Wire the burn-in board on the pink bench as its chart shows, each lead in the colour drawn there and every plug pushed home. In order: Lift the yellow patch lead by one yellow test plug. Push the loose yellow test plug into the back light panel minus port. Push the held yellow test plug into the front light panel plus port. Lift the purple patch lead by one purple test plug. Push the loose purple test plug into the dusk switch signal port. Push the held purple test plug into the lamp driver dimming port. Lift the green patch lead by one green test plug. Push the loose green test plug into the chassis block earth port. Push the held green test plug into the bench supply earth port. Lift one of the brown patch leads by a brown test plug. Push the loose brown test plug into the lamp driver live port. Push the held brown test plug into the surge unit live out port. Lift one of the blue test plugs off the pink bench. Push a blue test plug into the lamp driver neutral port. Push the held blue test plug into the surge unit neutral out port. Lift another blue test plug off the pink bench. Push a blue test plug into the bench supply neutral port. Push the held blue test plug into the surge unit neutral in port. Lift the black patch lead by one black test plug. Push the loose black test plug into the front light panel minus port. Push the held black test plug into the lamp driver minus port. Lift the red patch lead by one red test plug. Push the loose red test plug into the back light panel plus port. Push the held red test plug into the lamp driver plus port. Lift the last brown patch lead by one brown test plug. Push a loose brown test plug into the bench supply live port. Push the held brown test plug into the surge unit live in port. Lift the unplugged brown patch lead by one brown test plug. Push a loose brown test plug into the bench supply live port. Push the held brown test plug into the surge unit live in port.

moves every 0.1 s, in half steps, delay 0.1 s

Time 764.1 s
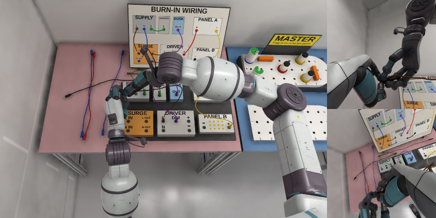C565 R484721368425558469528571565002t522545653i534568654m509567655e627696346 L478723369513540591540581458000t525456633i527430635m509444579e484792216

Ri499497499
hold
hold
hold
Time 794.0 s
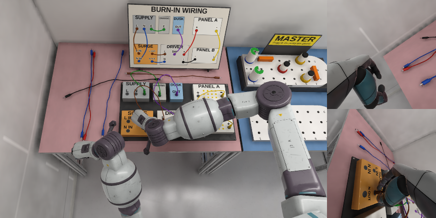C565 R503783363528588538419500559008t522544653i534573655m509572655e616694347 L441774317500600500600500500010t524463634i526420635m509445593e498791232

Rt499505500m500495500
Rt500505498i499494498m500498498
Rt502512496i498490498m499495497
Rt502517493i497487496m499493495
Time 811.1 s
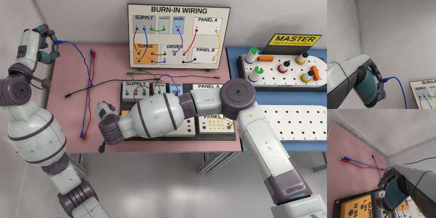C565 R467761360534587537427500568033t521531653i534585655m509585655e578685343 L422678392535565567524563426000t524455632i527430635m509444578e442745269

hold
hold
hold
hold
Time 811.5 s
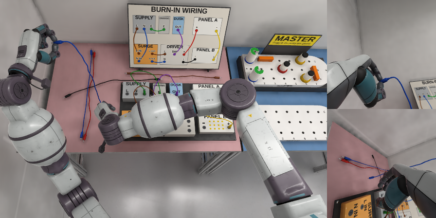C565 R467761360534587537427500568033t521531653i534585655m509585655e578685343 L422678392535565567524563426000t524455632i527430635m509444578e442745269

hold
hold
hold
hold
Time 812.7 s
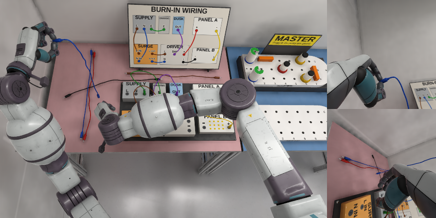C565 R467761360534587537427500568033t521531653i534585655m509585655e578685343 L422675392535565567524563426000t524455632i527430635m509444578e441743270

L500474500
L500474500
L500474500
L500478500
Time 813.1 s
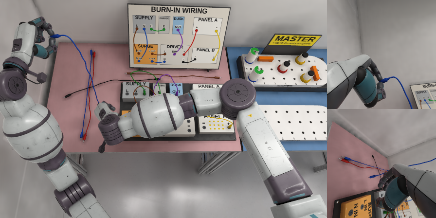C565 R467761360534587537427500568033t521531653i534585655m509585655e578685343 L422670392535565567524563426000t524455632i527430635m509444578e440740272

L500478500
hold
hold
hold
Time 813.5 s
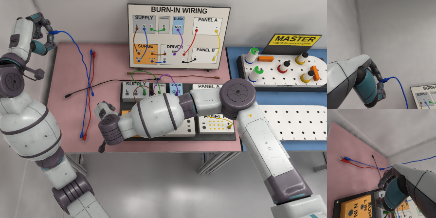C565 R467761360534587537427500568033t521531653i534585655m509585655e578685343 L422666392535565567524563426000t524455632i527430635m509444578e439737273

hold
hold
hold
hold
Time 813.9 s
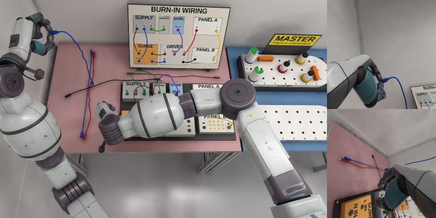C565 R467761360534587537427500568033t521531653i534585655m509585655e578685343 L422666392535565567524563426000t524455632i527430635m509444578e439738273

hold
hold
hold
hold
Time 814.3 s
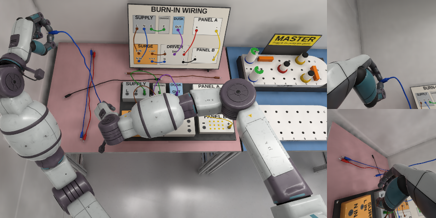C565 R467761360534587537427500568033t521531653i534585655m509585655e578685343 L422666392535565567524563426000t524455632i527430635m509444578e439738273

hold
hold
hold
hold
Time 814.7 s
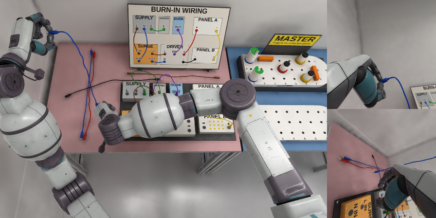C565 R467761360534587537427500568033t521531653i534585655m509585655e578685343 L422666392535565567524563426000t524455632i527430635m509444578e439738273

Lt503490497
hold
hold
hold
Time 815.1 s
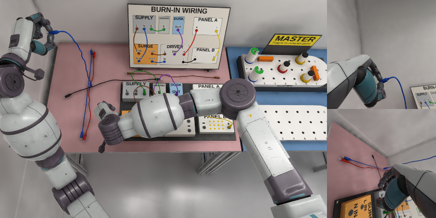C565 R467761360534587537427500568033t521531653i534585655m509585655e578685343 L422666392535565567524563426000t524455633i527430635m509444578e439738273

hold
hold
hold
hold
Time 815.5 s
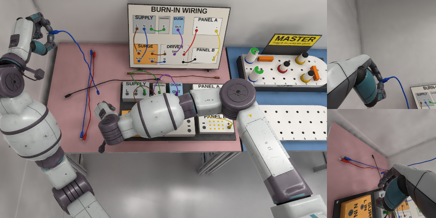C565 R467761360534587537427500568033t521531653i534585655m509585655e578685343 L422666392535565567524563426000t524455633i527430635m509444578e439738273

L500490500
L500480500
L500474500
L500474500
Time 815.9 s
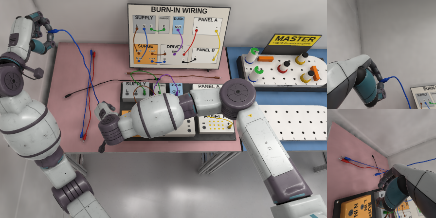C565 R467761360534587537427500568033t521531653i534585655m509585655e578685343 L422664392535565567524563426000t524455633i527430635m509444578e438736274

L500474500
L500474500
L500476500
L500474500
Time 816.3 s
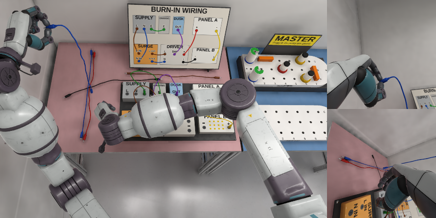C565 R467761360534587537427500568033t521531653i534585655m509585655e578685343 L422659392535565567524563426000t524455633i527430635m509444578e437733275

L500476500
L502480501
L500486500
L500494500
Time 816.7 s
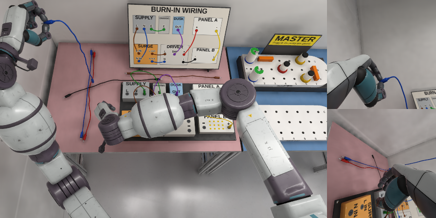C565 R467761360534587537427500568033t521531653i534585655m509585655e578685343 L422655392535565567524563426000t524455633i527430635m509444578e436729277

hold
hold
hold
hold
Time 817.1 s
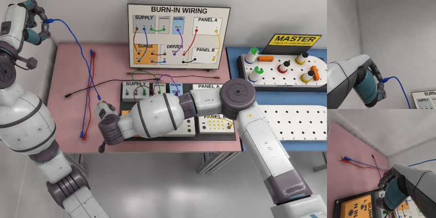C565 R467761360534587537427500568033t521531653i534585655m509585655e578685343 L422654392535565567524563426000t524455633i527430635m509444578e436729277

hold
hold
hold
hold
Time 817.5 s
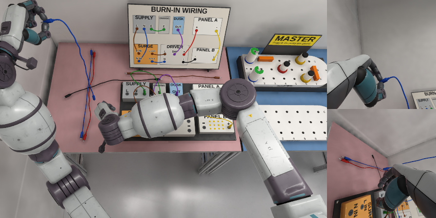C565 R467761360534587537427500568033t521531653i534585655m509585655e578685343 L422654392535565567524563426000t524455633i527430635m509444578e436729277

hold
hold
hold
hold
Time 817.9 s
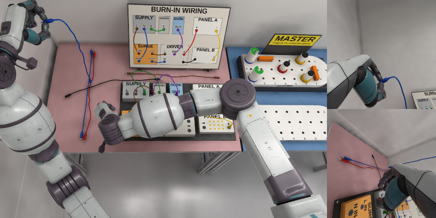C565 R467761360534587537427500568033t521531653i534585655m509585655e578685343 L422654392535565567524563426000t524455633i527430635m509444578e436729277

hold
hold
hold
hold
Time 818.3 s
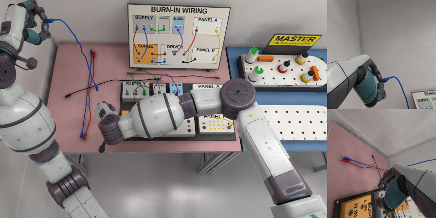C565 R467761360534587537427500568033t521531653i534585655m509585655e578685343 L422654392535565567524563426000t524455633i527430635m509444578e436729277

hold
hold
hold
hold
